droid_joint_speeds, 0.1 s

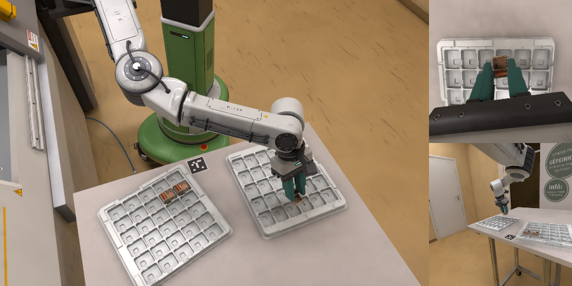R joints -38 71 -87 62 -128 67 51, 557 637 81, 25 35 -90, 82 -58 0, 25. Torso joints 568. Camera 1006 599 856, -53 -23 -82, -40 91 1

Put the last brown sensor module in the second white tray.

[0.89, -0.06, -0.22, 0.75, 0.41, -0.27, -1.17, 1.00, 0.000]
